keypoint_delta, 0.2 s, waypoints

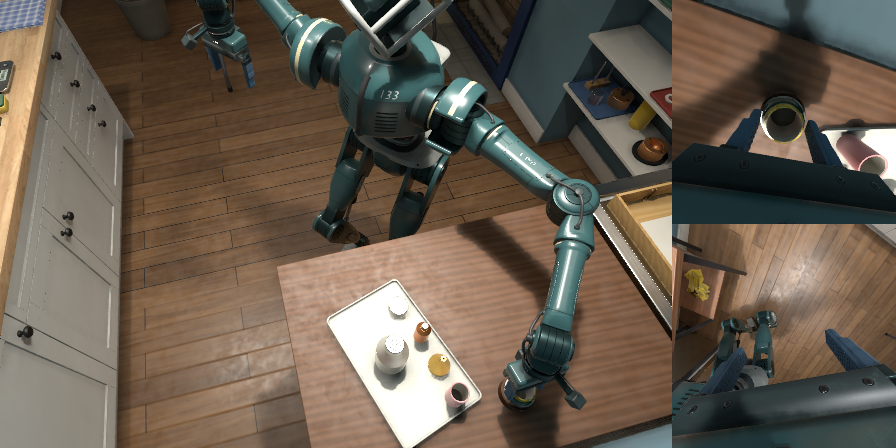R -286 732 915, 0 100 0, -80 0 60, 110. L 384 1000 188, 6 98 -17, -96 1 -30, 62. Base. Camera 1918, -2 85 53, 100 3 0

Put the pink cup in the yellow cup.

R500500500 L501500500 B500500500
